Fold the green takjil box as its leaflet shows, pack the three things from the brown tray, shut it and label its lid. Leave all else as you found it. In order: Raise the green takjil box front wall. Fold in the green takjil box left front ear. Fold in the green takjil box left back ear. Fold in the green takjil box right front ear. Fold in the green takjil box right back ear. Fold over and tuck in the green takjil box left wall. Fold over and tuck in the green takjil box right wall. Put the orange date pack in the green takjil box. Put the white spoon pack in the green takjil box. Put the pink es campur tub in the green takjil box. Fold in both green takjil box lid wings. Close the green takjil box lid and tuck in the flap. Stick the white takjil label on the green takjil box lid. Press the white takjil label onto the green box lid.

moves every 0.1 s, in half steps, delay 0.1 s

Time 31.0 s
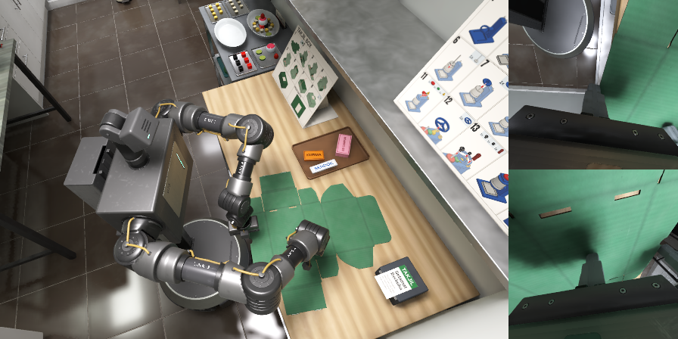C557 R512794354471589536405479475000e487707292 L466795360499600500599501515000e484696410

L514496502
L514488502
L516478501498500496500
L519468502495500489500
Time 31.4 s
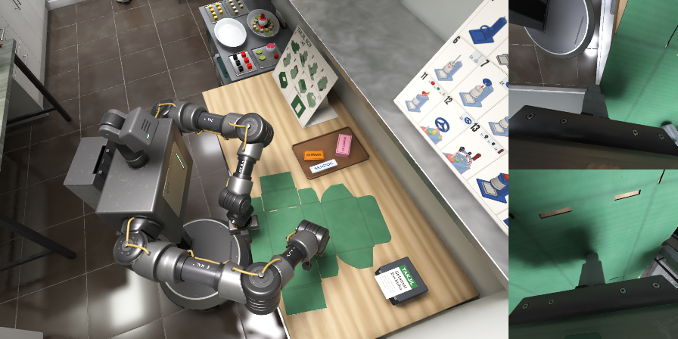C557 R512794354471589536405480475000e487707292 L466793360499600500599501515000e485694411

L526462503491498480500
L533458504485498474500e492450515
L539456504482496471500
L549460506480496472500
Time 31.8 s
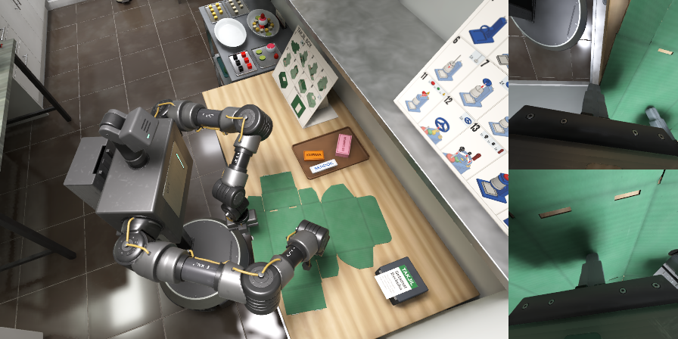C557 R512794354472589536405480475000e487707292 L469785360514599491598488516000e484686414

L559468508479496474500
L566482509478496482500
L576494511481498489500
L584504514493500499500
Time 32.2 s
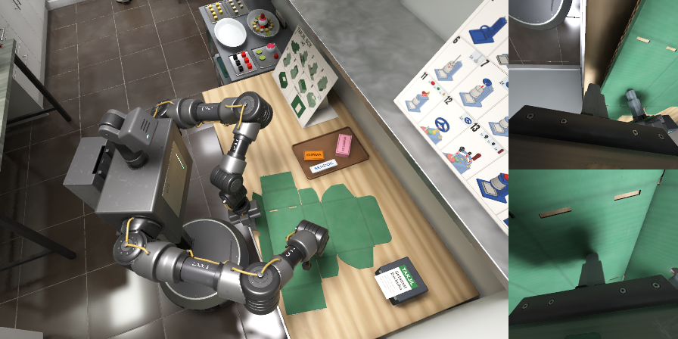C557 R512794354472589536405480476000e487707292 L479779362526594477596479521000e486683424

L577504513502500508500
L569506512507500510500
L567514511509502509500
L560520510511502508500e504510505
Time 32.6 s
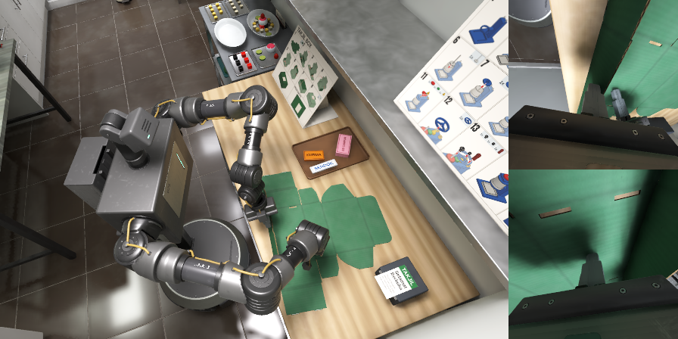C557 R512794354472589536405480476000e487707292 L492780364520596479597484519000e489686432

L551522509510500507500e502508495
L538518506508500503500
L523514507507502501500
L496508515511512504500
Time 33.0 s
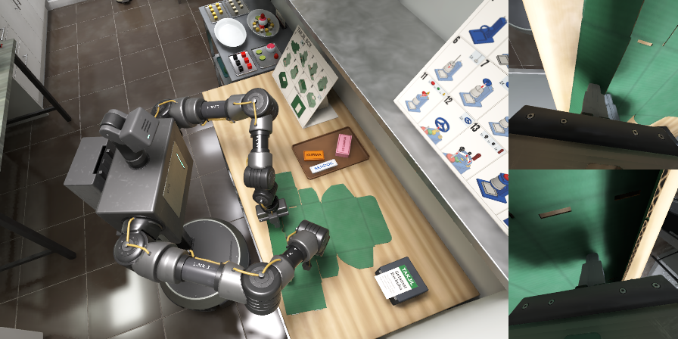C557 R512794354472589536405480476000e487707292 L498783365515598484598487517000e490688430

L471504527517524508500
L449508537518532509500
L440510541516536510500
L436514548511538510500e499490512
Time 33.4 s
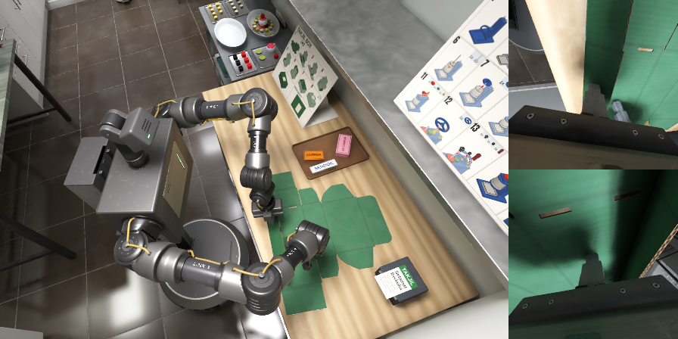C557 R512794354471589536405480475000e487707292 L489784371508599492600492496000e489686430

L436518552509538509500e502494519
L443522558506540508500e504496527
L451524560505540506500e507504530
L466524564504540503500e509506538
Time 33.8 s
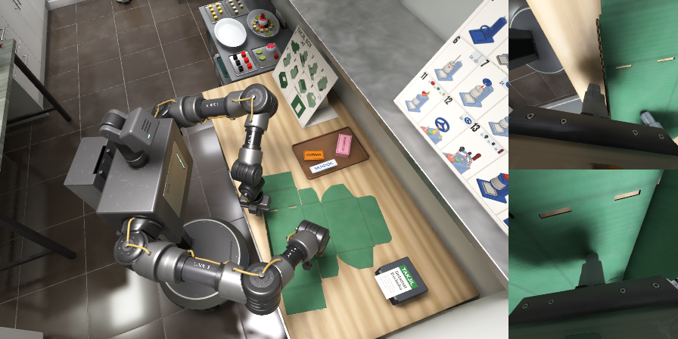C557 R512794354471589536405479475000e487707292 L476788382502600496595497468000e490685435

L483522563501540502500
L510520564500540500500
L535514561500538500500
L549506543497536499500
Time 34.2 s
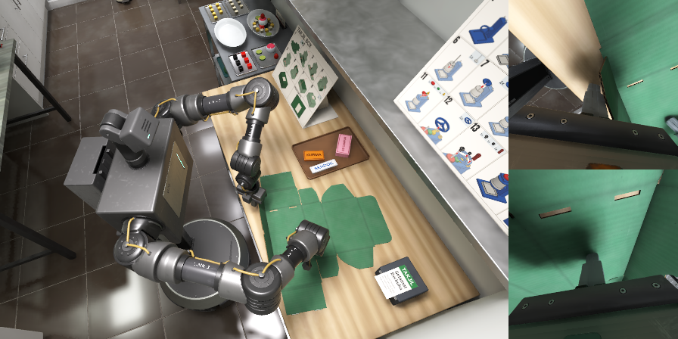C557 R512794354471589536405479475000e487707292 L476791395501600496583497444000e491687446

L550498523495536498500
L553490504494536496500
L555486494494536496500
L555484481495536498500e495488504
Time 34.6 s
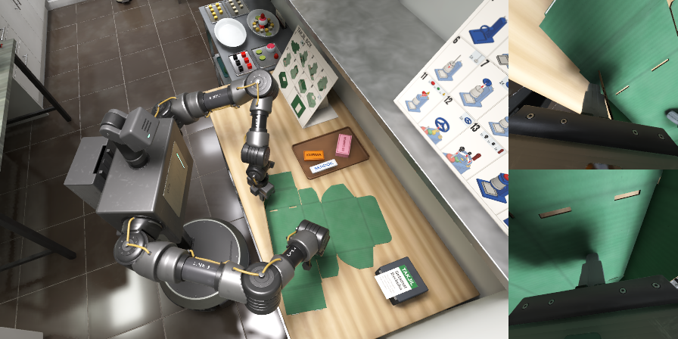C557 R512794354471589536405479475000e487707292 L486790397502600492566493425000e491686454

L550484470496538500500e496486491
L541488461496538502500e497490475
L534492455496538502500
L525500449496538500500
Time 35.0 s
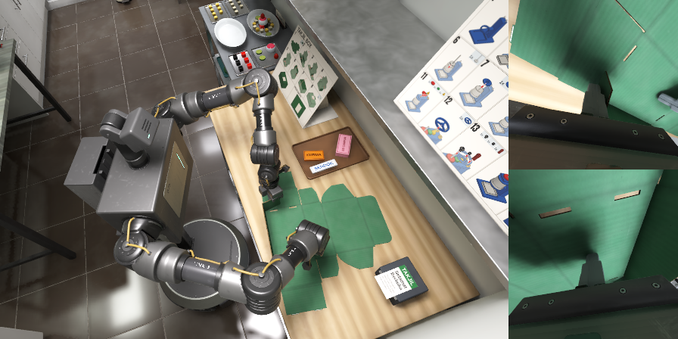C557 R512794354471589536405479475000e487707292 L494787390498599489543491410000e491684450

L517506446496536500500
L505514445496536500500
L494518445496534500500
L482522453496524502500
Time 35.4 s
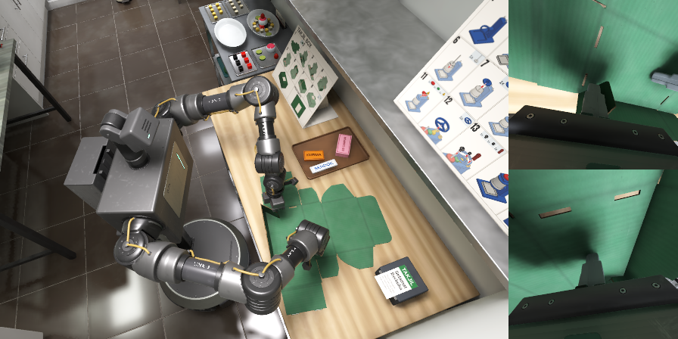C557 R512794354471589536405479475000e487707292 L495788380496599487519488403000e491687441

L479524464498510505500
L480520476
L490514487
L526504503505498496500
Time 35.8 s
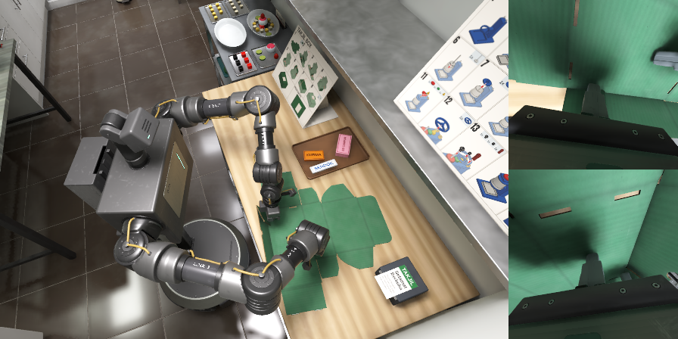C557 R512794354471589536405479475000e487707292 L490792374493599487515488402000e491690436

L562496519510498493500e493484486
L589490534514500491500e492478488
L595490546514500491500e495482498
L583492565511500495500e499486521
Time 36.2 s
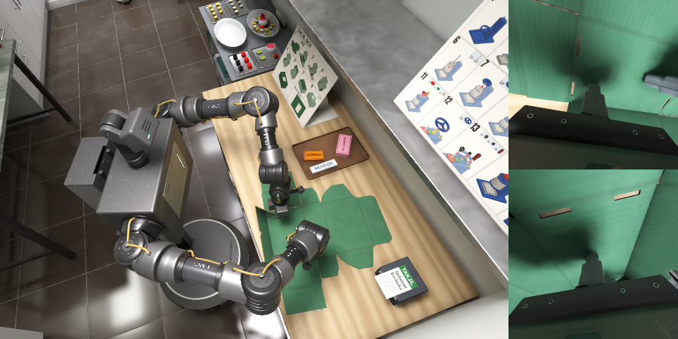C557 R512794354471589536405479475000e487707292 L505790380499600494515495401000e490687434

L569496582507498497500e502486541
L558498595505498497500e505492557
L550502598504500500500e509508571
L551508595e509518571
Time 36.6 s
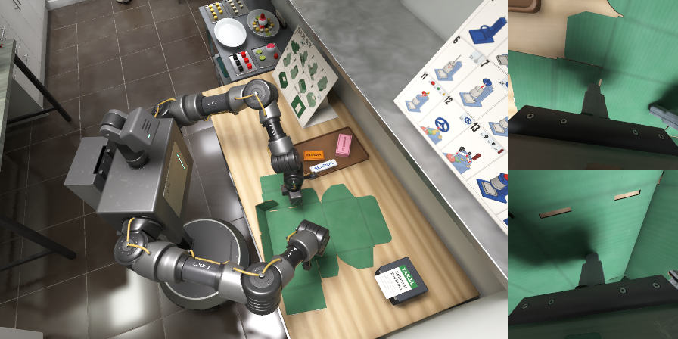C557 R512794354471589536405479475000e487707292 L517789398500600499516499401000e491686445

L557516588503500501500e509530562
L554518572e508532545
L548520555e506532532
L530512530e503518516
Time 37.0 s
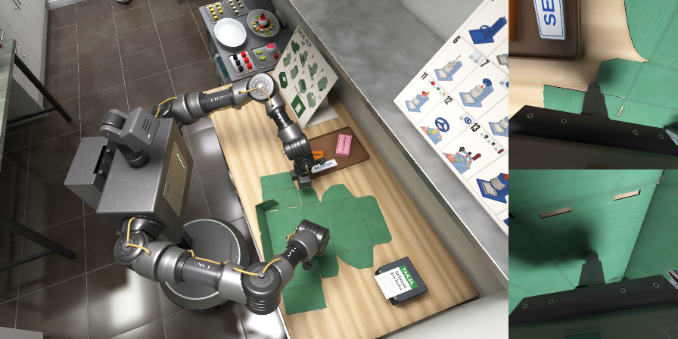C557 R512794354471589536405479475000e487707292 L527792413500600500515500401000e493692455

L514508511
hold
hold
hold
hold
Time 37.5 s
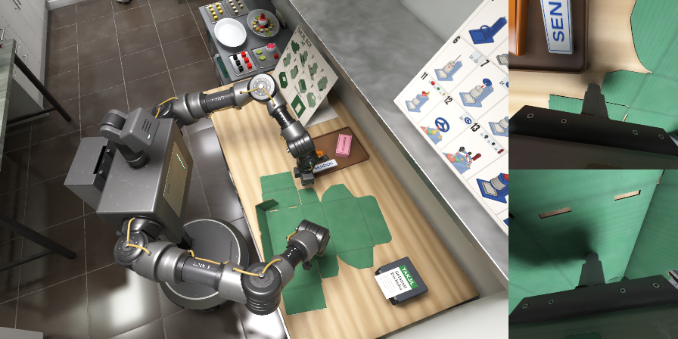C557 R512794354471589536405479475000e487707292 L528792415500600500516500401000e493693456

hold
L504504498
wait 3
L509514496
L512524492
L511522490
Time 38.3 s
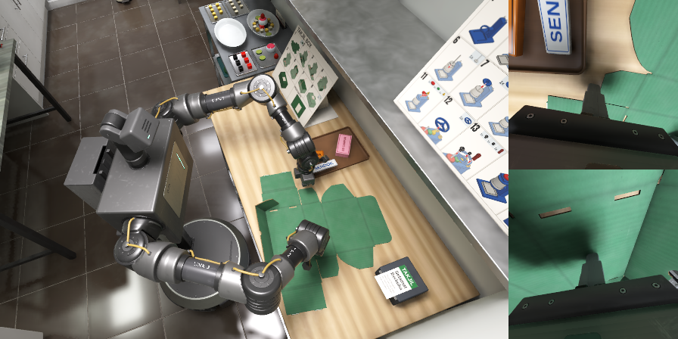C557 R512794354471589536405479475000e487707292 L529794414500600500515500401000e493694455

L509512491
L507506490
L504504489
L504502489
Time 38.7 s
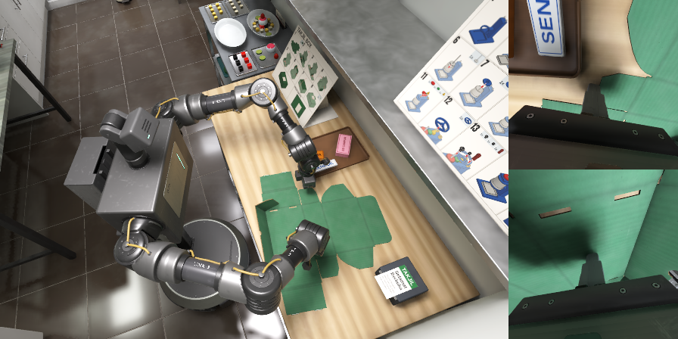C557 R512794354471589536405479475000e487707292 L529795413500600501516501401000e493696453

L504498489
L504488489
L505478487
L505470482490500498500
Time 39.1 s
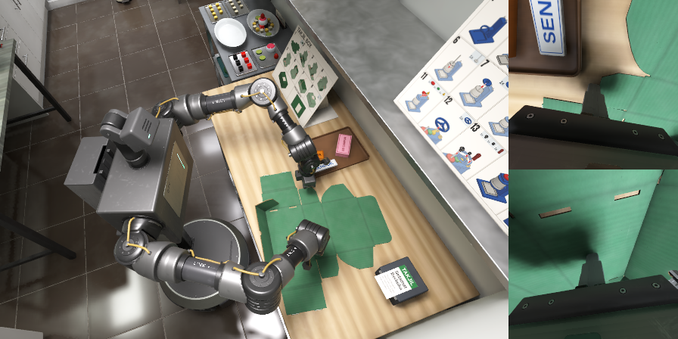C557 R512794354471589536405479476000e487707292 L529793413500600501516501401000e493694452

L507464477481500498500
L507462468475500498500
L510464460474502497500
L511472448474502497500
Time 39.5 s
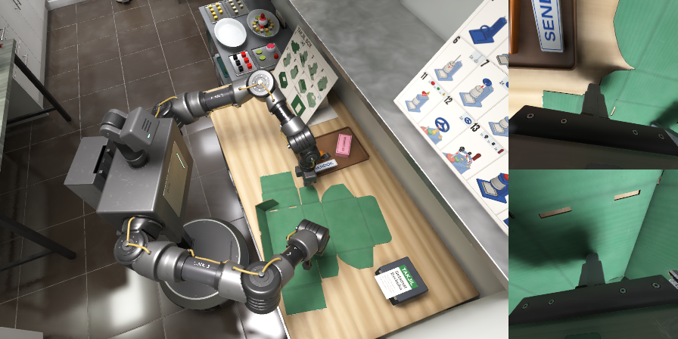C557 R512794354472589535405479476000e487707292 L530785409502599488516488402000e492690460

L512486441477500498500
L513502439486500498500
L516506440
L513504439503500501500
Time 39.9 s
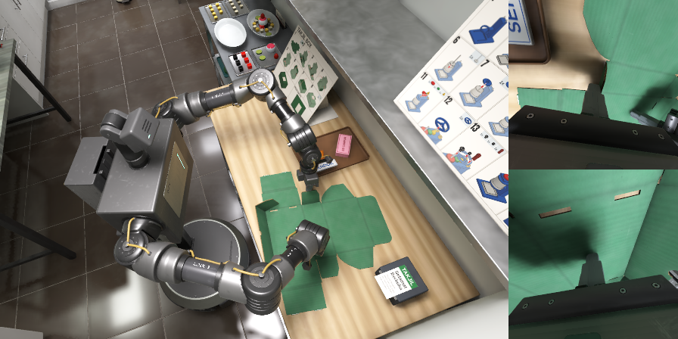C557 R512794354471589536405479476000e487707292 L532783397504597478515478404000e493692458

L513504439507500501500
L512514441510500502500
L513526448510500502500
L512538455510500502500
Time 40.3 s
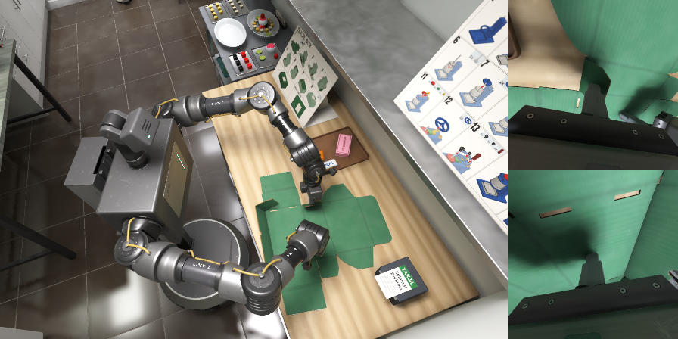C557 R512794354471589536405479475000e487707292 L533785386502599484515484403000e493695441

L510542464509500500500
L507542477507500501500
L504530489505500502500
L487500501
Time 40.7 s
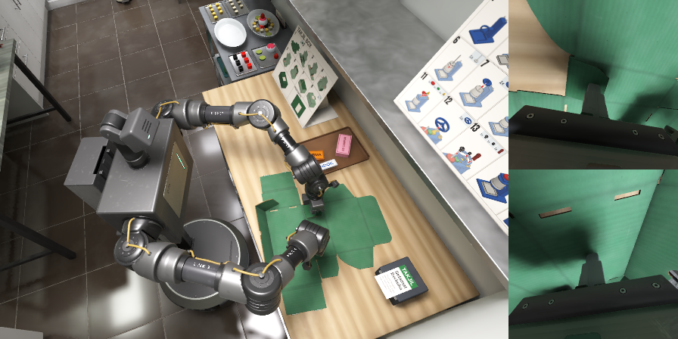C557 R512794354471589536405479475000e487707292 L534792380502599489515489402000e492701430

L468472506503498496500e499458531
L447464496503498488500
L435476480506498480500
L430492464510498473500
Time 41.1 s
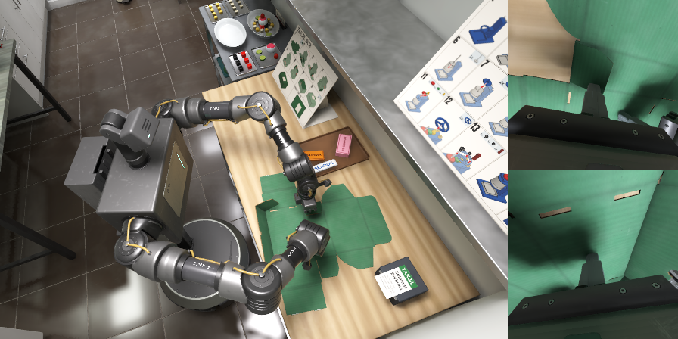C557 R512794354471589536405479476000e487707292 L524786380510599492516490402000e492692435

L431506457510498473500
L434520454506498480500
L440532457505500487500
L461540468503500492500
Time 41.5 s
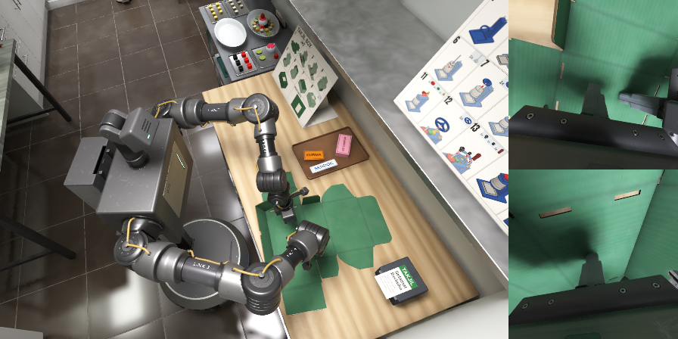C557 R512794354471589536405480475000e487707292 L510789371525597497516493402000e489692426

R498524501 L481542483
R503506501 L495540494e499522485
R504488500 L502534499e501518493
R505484502 L503528501e502518495
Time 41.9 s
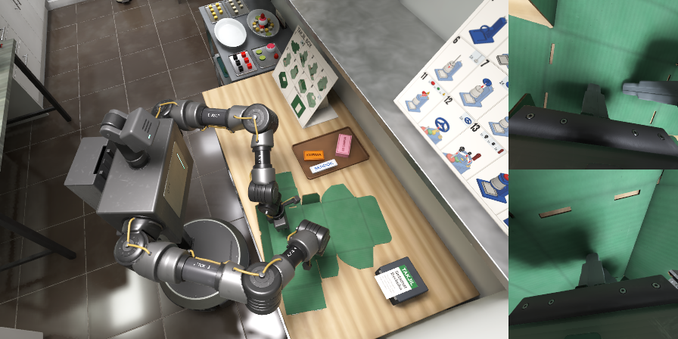C557 R512793354471589535405479476000e487706292 L507794368527596497516493402000e489695421

Le503518496
hold
hold
hold
hold
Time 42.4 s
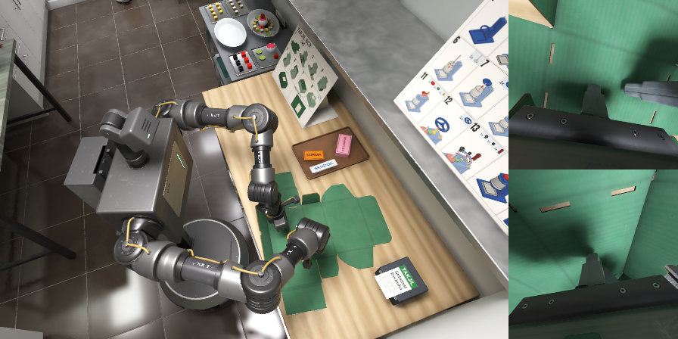C557 R512791354471589535405479476000e487705292 L507794368527596497516493402000e489695421

hold
R507504497
R509506496
hold
hold
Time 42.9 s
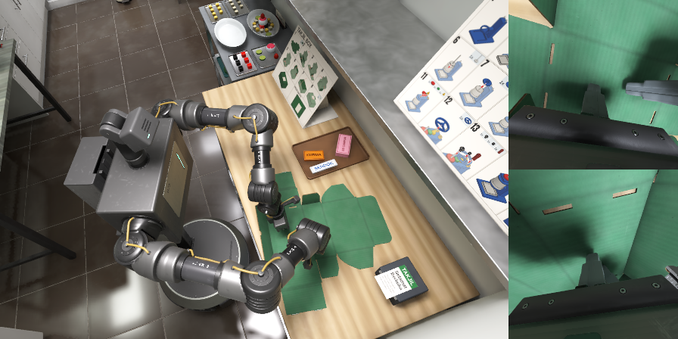C557 R513792354472589535405479476000e487706292 L507794368527596497516493402000e489695421

hold
R499476478495492489500
R493448457492484477500
R489430443488478470500
R483434440488476470500
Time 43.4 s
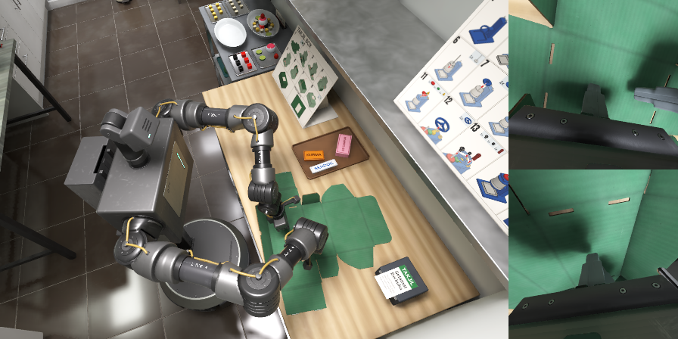C557 R512785349479593530405488470000e483696285 L507794368527596497516493402000e489695421

R477442436487472473500
R464452433489468476500
R454462431491466480500e450446444
R445470431491464485500e449458442
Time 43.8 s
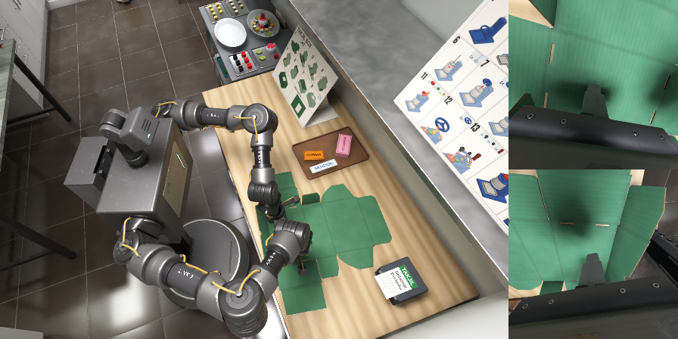C557 R505773336493598519413503451000e474684273 L507794368527596497516493402000e489695421

R438480434491462486500e450470444
R431490437490462489500e450480446
R424504441490462493500e455488451
R423516448491460495500e463498458
